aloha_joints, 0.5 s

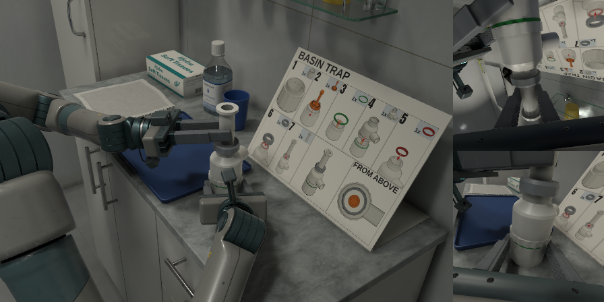R joints -10 38 13 130 -102 55 -30, 519 -269 30, 67 67 -33, 71 -71 0, 71. L joints 55 11 -82 116 -29 -36 79, 520 -271 176, 46 -87 17, 88 47 0, 31. Torso joints 646. Base. Camera -131 -787 660, 66 52 -54, 63 -77 2
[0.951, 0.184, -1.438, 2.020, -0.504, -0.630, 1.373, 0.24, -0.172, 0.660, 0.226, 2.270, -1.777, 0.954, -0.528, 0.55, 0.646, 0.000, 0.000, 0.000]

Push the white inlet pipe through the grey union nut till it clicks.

[0.945, 0.183, -1.433, 2.016, -0.516, -0.621, 1.376, 0.43, -0.175, 0.659, 0.228, 2.268, -1.774, 0.953, -0.532, 0.72, 0.646, 0.000, 0.000, 0.000]
